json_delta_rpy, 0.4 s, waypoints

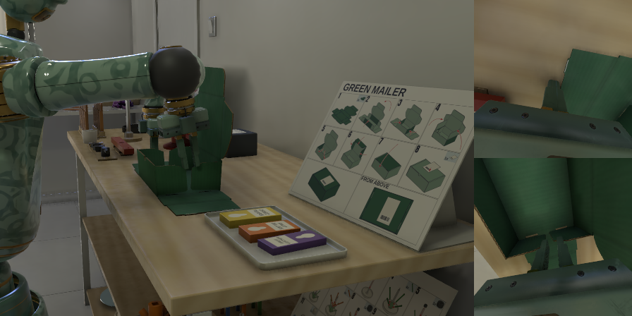R 497 -116 77, 16 0 -99, 99 0 16, 17. L 501 287 18, -1 1 -100, -3 -100 -1, 0. Base. Camera 150 -1299 332, 36 91 -19, 93 -37 0

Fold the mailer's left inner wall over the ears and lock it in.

{"right": {"position": {"x": -1.9, "y": 0.3, "z": -11.4}, "rotation": {"roll": 0.0, "pitch": 0.3, "yaw": 0.0}, "grip": 0.18}, "left": {"position": {"x": 1.1, "y": -2.6, "z": -8.0}}}
